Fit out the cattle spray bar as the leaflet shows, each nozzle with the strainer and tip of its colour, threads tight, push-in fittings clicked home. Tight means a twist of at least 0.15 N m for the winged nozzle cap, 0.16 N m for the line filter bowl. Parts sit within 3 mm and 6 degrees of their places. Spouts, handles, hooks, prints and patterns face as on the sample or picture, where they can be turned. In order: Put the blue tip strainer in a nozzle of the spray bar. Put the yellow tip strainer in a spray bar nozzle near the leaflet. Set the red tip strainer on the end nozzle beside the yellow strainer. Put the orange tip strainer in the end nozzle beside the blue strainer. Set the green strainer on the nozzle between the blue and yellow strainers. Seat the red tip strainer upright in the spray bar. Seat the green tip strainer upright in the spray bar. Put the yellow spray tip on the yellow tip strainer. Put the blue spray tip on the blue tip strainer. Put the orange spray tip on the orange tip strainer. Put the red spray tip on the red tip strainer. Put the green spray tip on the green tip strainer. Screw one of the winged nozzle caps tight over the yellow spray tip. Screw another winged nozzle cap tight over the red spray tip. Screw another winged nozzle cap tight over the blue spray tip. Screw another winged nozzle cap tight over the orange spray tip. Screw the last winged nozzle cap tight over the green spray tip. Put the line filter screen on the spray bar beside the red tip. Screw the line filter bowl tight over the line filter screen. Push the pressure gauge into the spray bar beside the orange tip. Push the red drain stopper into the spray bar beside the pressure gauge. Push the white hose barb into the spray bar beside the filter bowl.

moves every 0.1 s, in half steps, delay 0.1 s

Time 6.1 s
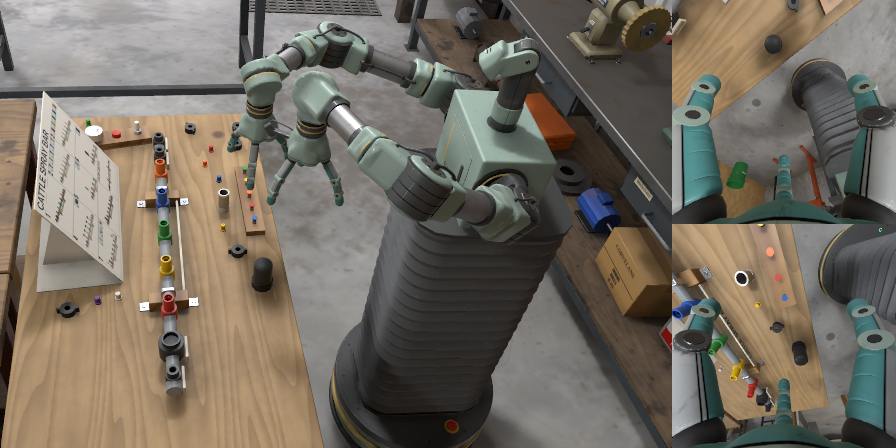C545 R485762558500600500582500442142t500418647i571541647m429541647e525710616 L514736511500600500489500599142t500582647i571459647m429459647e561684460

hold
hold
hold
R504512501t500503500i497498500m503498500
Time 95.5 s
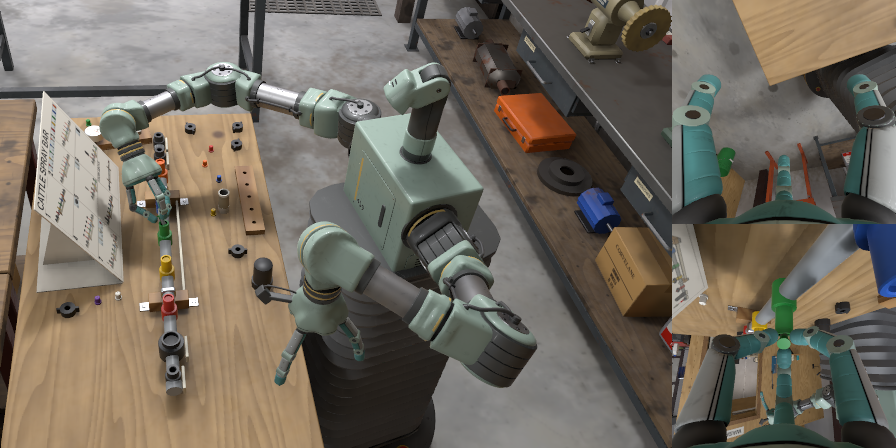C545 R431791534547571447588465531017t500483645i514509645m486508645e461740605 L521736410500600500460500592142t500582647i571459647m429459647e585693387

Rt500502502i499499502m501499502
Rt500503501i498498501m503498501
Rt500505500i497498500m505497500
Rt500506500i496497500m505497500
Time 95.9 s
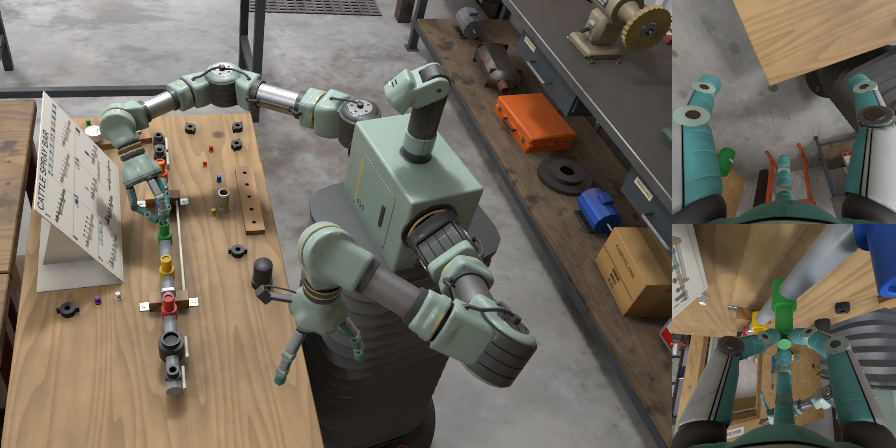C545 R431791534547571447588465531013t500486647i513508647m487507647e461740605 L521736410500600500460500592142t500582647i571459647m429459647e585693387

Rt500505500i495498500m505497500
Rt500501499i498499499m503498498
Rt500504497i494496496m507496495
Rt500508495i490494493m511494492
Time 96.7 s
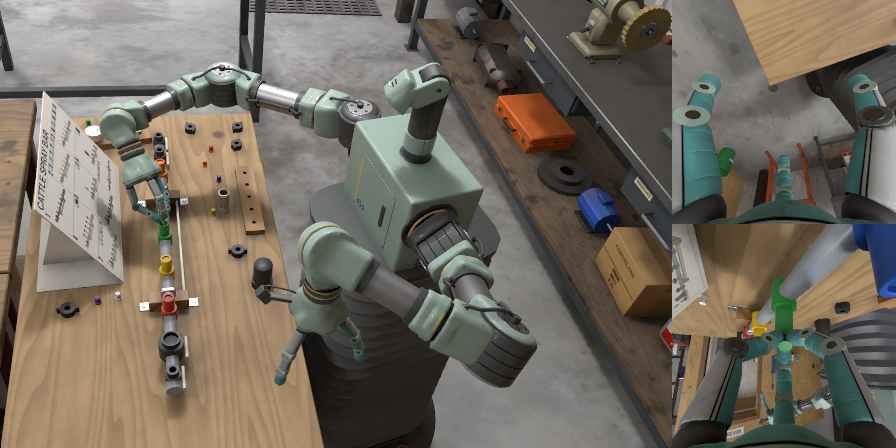C545 R431791534547571447588465531005t500490646i510506646m491505646e461740605 L521736410500600500460500592142t500582647i571459647m429459647e585693387

R499482504510500508500
R502486502515500513500
R507490496520500518500
R507490496521500520500
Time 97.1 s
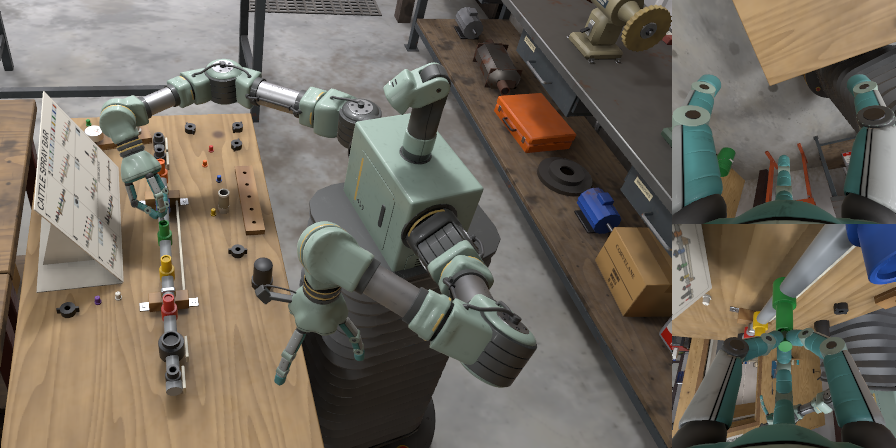C545 R430789534544575450590467529005t500490646i510506646m491505646e461738605 L521736410500600500460500592142t500582647i571459647m429459647e585693387

R509492494523500519500
R509492494523500519500
R508492492523498519500
R509492494523498519500
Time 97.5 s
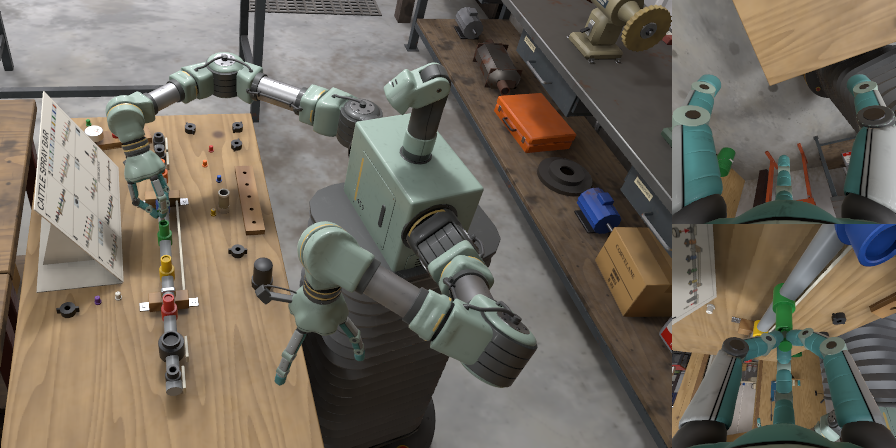C545 R431788534534586461593474525005t500490646i510506646m491505646e461734606 L521736410500600500460500592142t500582647i571459647m429459647e585693387

R509492494521500520500
R509494494521500520500
R509494494521500520500
R509494494523500519500
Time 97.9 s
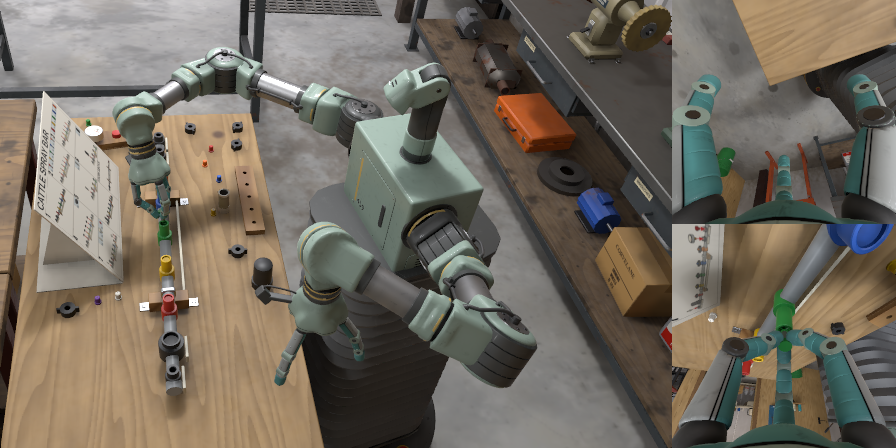C545 R431787533524593473596482523005t500490646i510506646m491505646e461729605 L521736410500600500460500592142t500582647i571459647m429459647e585693387

R511494493523500519500
R510494492523500519500
R509494494522500518500
R509492494520500518500
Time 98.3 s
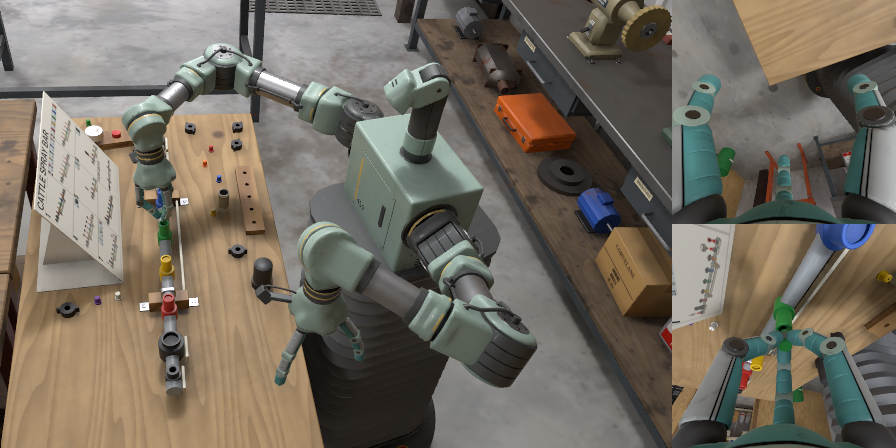C545 R433787532512598487597491521005t500490646i510506646m491505646e460725601 L521736410500600500460500592142t500582647i571459647m429459647e585693387

R507494494518500516500
R507494496516500515500
hold
hold
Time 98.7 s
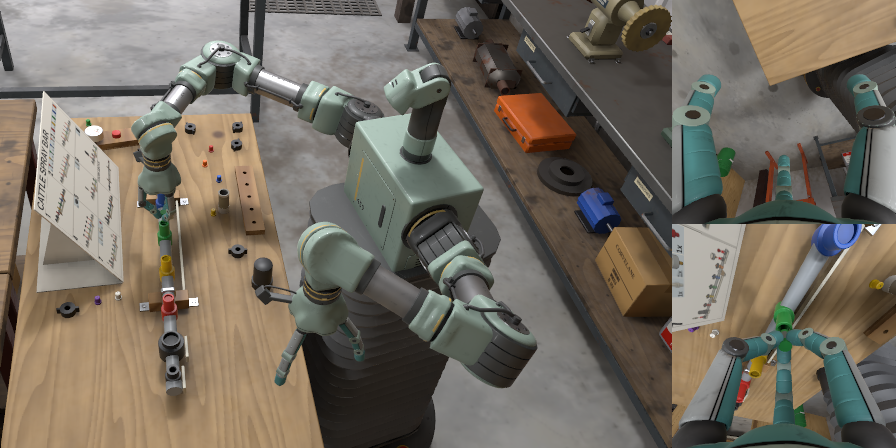C545 R433786531502600498598499520005t500490646i510506646m491505646e459722597 L521736410500600500460500592142t500582647i571459647m429459647e585693387

hold
hold
hold
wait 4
R502508500
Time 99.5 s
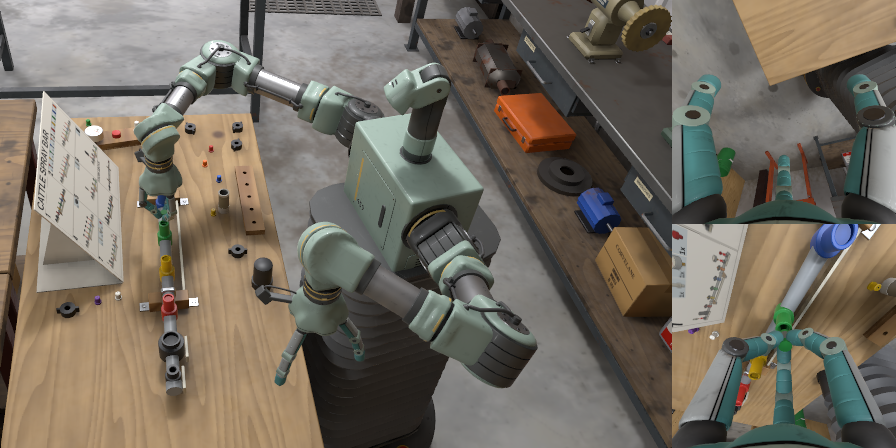C545 R433786531500600500598500520005t500490646i510506646m491505646e459721597 L521736410500600500460500592142t500582647i571459647m429459647e585693387

R502518500
R502524500
R502524500
R502516502
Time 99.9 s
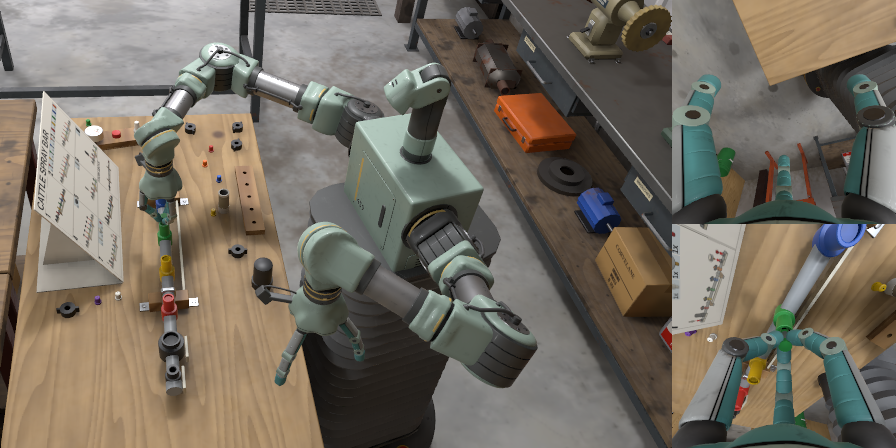C545 R433789531500600500598500520005t500490646i510506646m491505646e459723596 L521736410500600500460500592142t500582647i571459647m429459647e585693387

Ri490493494
hold
hold
hold
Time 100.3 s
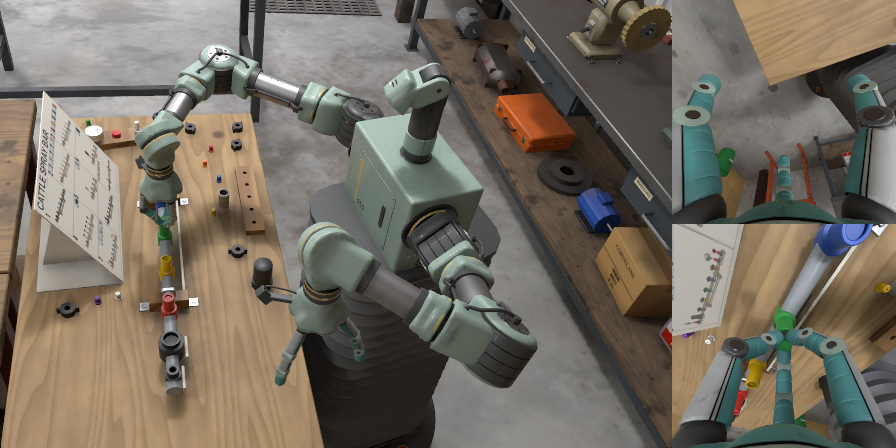C545 R433791531500600500598500520005t500490646i510505646m491505646e458724596 L521736410500600500460500592142t500582647i571459647m429459647e585693387

R502500502
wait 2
Rt500504498i495497497m505497497
Rt500501500i499500500m500500501
R500498502t500499500i501501500m499501500
Rt500497500i502501500m497502500
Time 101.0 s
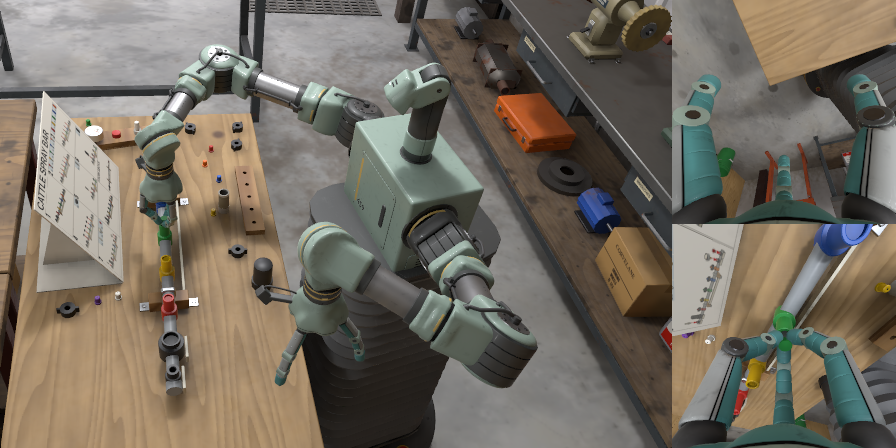C545 R433791531500600500598500520006t500490646i511506646m491505647e458724596 L521736410500600500460500592142t500582647i571459647m429459647e585693387

Rt500496500i503502500m496502500
Rt500494500i505503500m493504500
R502498502t500495500i506504500
Rt500496500i502502500m496502500
